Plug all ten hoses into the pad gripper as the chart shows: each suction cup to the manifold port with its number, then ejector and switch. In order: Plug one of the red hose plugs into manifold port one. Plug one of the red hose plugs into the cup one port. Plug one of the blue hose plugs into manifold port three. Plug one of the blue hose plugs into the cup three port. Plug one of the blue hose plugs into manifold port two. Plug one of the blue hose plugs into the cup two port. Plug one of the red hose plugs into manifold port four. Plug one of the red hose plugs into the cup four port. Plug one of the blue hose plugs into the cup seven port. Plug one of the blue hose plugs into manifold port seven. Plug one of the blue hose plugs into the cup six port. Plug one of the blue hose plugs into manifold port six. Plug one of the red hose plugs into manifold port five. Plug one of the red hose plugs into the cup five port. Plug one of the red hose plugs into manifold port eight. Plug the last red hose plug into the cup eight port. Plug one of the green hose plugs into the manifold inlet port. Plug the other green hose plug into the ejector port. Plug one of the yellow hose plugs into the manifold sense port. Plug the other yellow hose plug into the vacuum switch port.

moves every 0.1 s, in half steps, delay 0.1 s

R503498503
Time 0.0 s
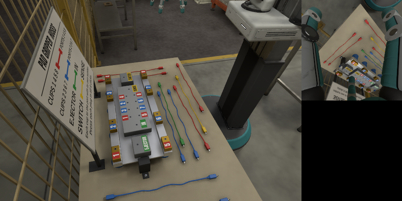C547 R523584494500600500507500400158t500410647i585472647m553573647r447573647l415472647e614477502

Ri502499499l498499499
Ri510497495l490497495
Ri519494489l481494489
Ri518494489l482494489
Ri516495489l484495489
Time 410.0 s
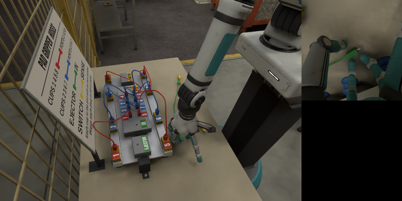C547 R532664352501600500401500484036t500474647i612463629m515521646r485521647l387463629e565508374

Rt500502500m499499500r501499500
Rt500505500m497496500r503496500
hold
Rt500505500m497496500r503496500
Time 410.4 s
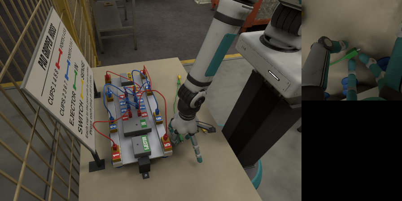C547 R533664352501600500401500484031t500477647i612463629m514519647r486519647l387463629e565508374

Rt500505500m497496500r503496500
Rt500505500m497496500r503496500
Rt500505500m497496500r503496500
Rt500505500m497496500r503496500
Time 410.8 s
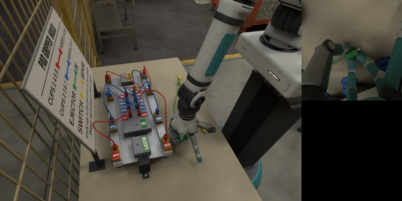C547 R532664352500600500401500484019t500483647i612463629m510515647r490515647l387463629e565508374

Rt500505500m497496500r503496500
Rt500505500m497496500r503496500
Rt500502499m499498499r501498499
Rt500505496i498501502m497496497r503496497l503501502
Rt500509494i494502505m496493495r504493495l506502505
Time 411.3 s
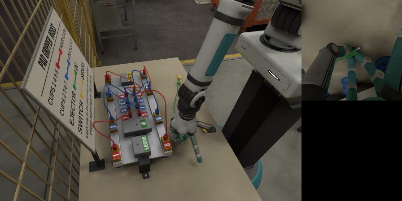C547 R532664352500600499401500484013t500486648i612463629m508512648r492512648l387463629e565508374

Rt500510494m495493495r505493495l506502505
Ri494502505m496493496r504493496l506502505
Ri494502505l506502505
Ri494502505m497493496r503493496l506502504
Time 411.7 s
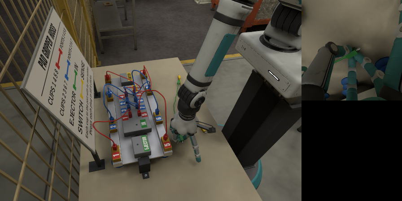C547 R532665352500600500401500484010t500487646i607465634m507511646r493511646l393465634e565508374

Ri494502504l506502504
Ri494502504l506502504
Ri494502504l506502504
Ri493502504r502493496l507502504
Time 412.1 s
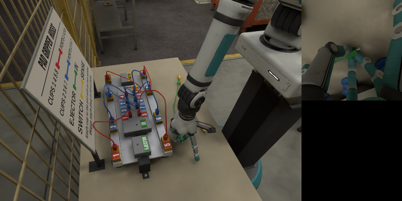C547 R532665352500600500401500484010t500487646i600468639m507511646r493511646l401467639e565508374

Ri494502504m498493496l507502504
Rl506502503
Ri496501502l505502502
Ri499500500r502493497
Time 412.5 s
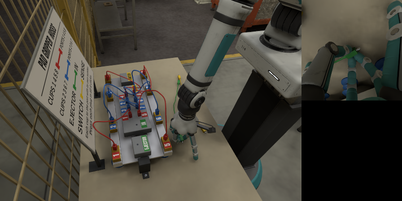C547 R532665352500600500401500484010t500487646i593470644m507511646r493511646l408470644e565508374

hold
Ri499501500
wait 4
R503494503500498500500
R506488502500496500500
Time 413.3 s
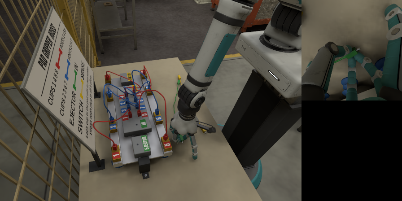C547 R532665352500600500401500484010t500487646i590471645m507511646r493511646l412471645e565508374

R512478502500492500500
R521472499500486503500t500510495i499500500m499492497r501492496
R532472498500476503500
R544480497499470502500
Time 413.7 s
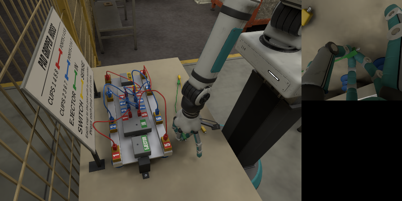C547 R536660352499600500403499476010t500487646i589471645m507511646r493510646l412471645e568504375

R545494495500468500500
R542508496501470498500
R535520498501478498500r501494497
R524524499501486498500
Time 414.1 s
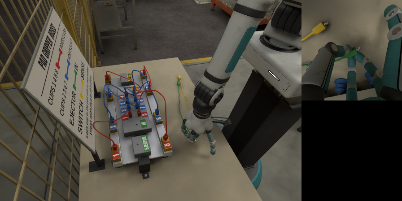C547 R545660350500600500411500455010t500486647i589471645m507511646r493510645l412471645e573502373

R514518501
R506512502
hold
R500500503
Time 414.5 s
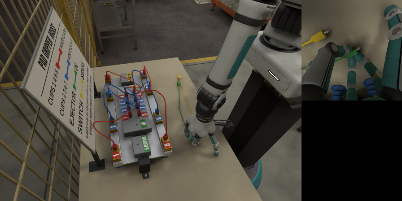C547 R547664350500600501413501451010t500486647i589471645m507511646r493510646l412471645e572504370

hold
hold
R499498502499498502500t500505497m500496498r500497499
Rt500500499m500499500r500499500
R500498503t500499500m500501500r500501500
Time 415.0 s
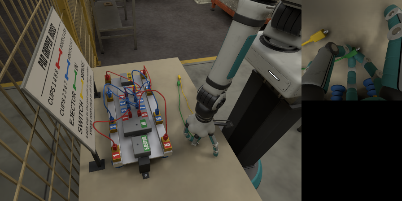C547 R547664350500600500413500451011t500486647i589471645m507511646r492511646l412471645e571505370

Rm501501500r499501500
Rt500500499
Rt500499500i502499499m501501500r499501500l498499499
R500494503t500495500i506498497m504504500r497504500l494498497
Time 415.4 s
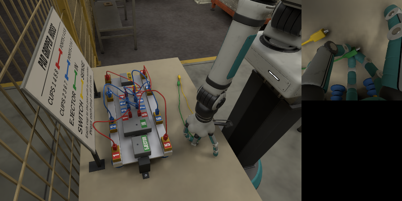C547 R547664350500600500413500451014t500484647i589471645m508512646r492512646l411471645e571505370

R500488503t500491500i512496493m506507500r494507500l486495492
R503476503t500491499i517494490m506508500r493508500l486496492
R503462503t500494500i515495490r495506501l484495490
R502452501i510497493l489496492
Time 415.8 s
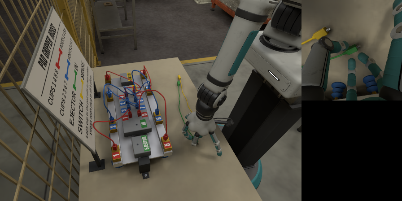C547 R547661350500600500413500451031t500475646i604466637m513519646r486518646l398467638e573503371

R502450501i505498495l492497494
R502468501i503499498l497499497
R500488503i504499497l497499497
Ri504499496
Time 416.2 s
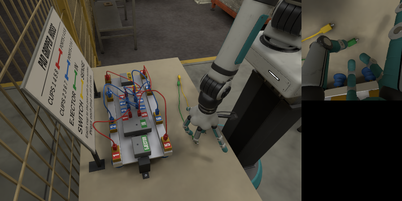C547 R547653350500600500413500450035t500474647i609464633m515521646r485520647l389464631e578496375

Ri503499497
Ri503499497
R502498501498504499500
R502498501497510495500
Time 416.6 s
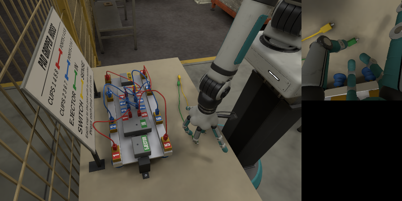C547 R547653350500600500413500451036t500473647i610464632m515521646r485520647l387463629e578496375

R500498503496518489500i503499497
R500496503496524486500
R500496503495528483500
R500496503494532482500
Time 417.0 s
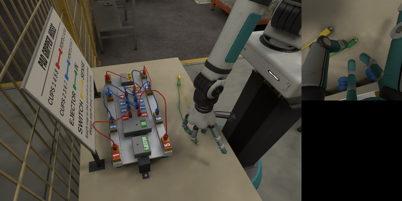C547 R547653350508600497407506464036t500473647i611464631m515521646r485520647l387463629e576497377

R499498504494532482500
R499498504494532482500
R500496503494532482500
R502496504494534482500
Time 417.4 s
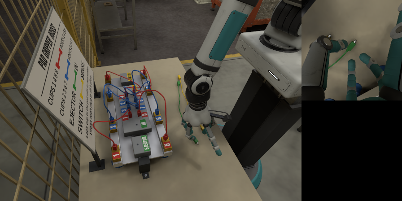C547 R547652350519598489403518486036t500473647i611464631m515521646r485520647l387463629e572499379

R502496504492534481500
R499498504492532481500
R499498504494532482500
R502498504494534482500
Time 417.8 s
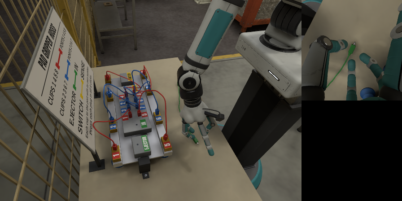C547 R547652350528594479405531509036t500473647i611464631m515521646r485520647l387463629e568500383

R502496504494534482500
R502496504492532481500
R502498504492532481500
R502498504494532482500
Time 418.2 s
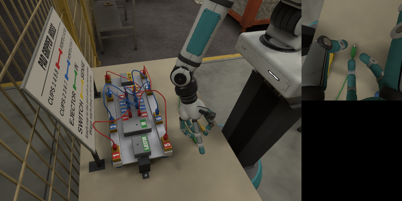C547 R547651350534588467415544530036t500473647i611464631m515521646r485520647l387463629e564503387

R500496503495534481500
R502498504495534481500
R502498504494532482500
R501498506493532484500
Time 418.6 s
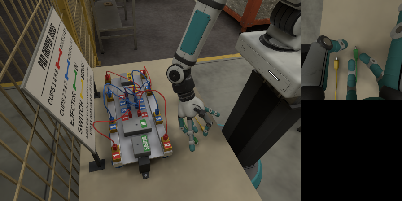C547 R547651350536582455432556547036t500473647i611464631m515521646r485520647l387463629e560505390

R502498504492534481500
R503498505492534481500
R502498504494532482500
R502500504495530483500
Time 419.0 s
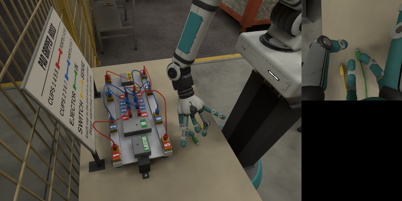C547 R547651350534574442453567558036t500473647i611464631m515521646r485520647l387463629e557507394

R503510503496526486500
R503520503496520489500
R503522503497510495500
R502518504498504499500
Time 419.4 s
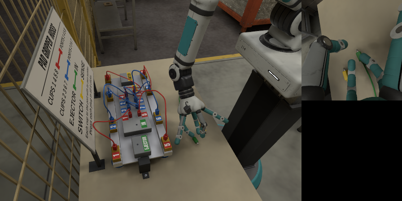C547 R547654350530569434471572563036t500473647i611464631m515521646r485520647l387463629e554511397

R500510503
hold
hold
hold
R503508500502498501500
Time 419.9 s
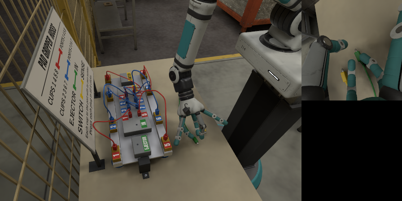C547 R547656350530569434471572563036t500473647i611464631m515521646r485520647l387463629e552513397

R505518497504496501500
R504524498
R502522501
R502516504
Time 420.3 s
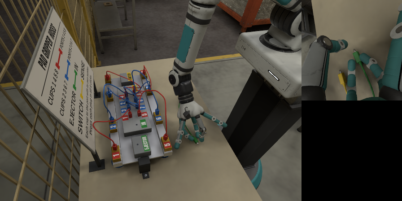C547 R548660349531570436470571564036t500473647i611464631m515521646r485520647l387463629e551516395

R500510503t500502500i502500498m500499500r501499500
R500506503t500506500m498496500r503496500
R500506503
R500504503t500506500i502499498m498498501r503498501
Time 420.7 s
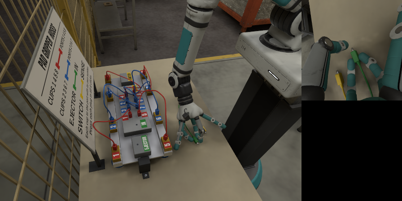C547 R547662350531570436470571564028t500477647i611465631m514517646r486517646l387463629e549518395

Rt500506500m500503501r500502501
Rt500506500
Rt500506500
Rt500506499
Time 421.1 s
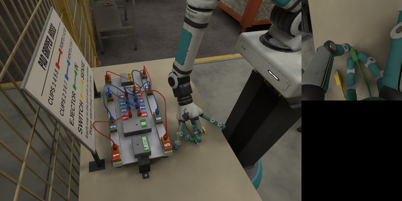C547 R547662350530570436470571564021t500484647i611464631m513515646r487515646l387463629e549519395

Rt500506499
Rt500506500
hold
Rt500505500
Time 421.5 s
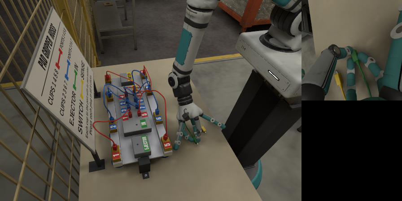C547 R547662350530570436470571564017t500491647i611464631m513515645r487515646l387463629e549519395

Rt500501499m499502501r502501500
Rt500504496i499500500m497499499r504498498l503501503
Rt500505495i499500501m495497498r506496497l505502504
Rt500502498i500500499m495497499r505496498l503501503
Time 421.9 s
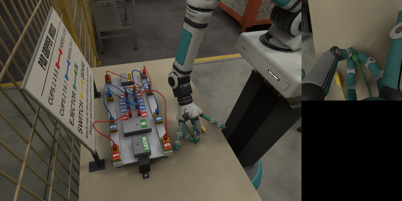C547 R547662350530571436470571564013t500496644i610464632m513515645r487514646l388463630e549519395

Rt500493502i504499496m496498500r504498500l499500499
Rt500488504m496498501r504499501l496499497
R503496503i502499498m495498501
R503492503i502499498r505499500
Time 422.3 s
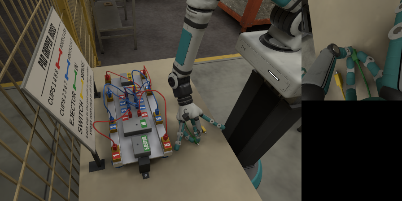C547 R547663350530570436470571564015t500489646i609465633m513513647r487513647l389464631e549519395

R502488501m494498499r506499499
R500476503i504499496m493498498r507498499
R500464503m492498498r508498498
R500454503r509498498
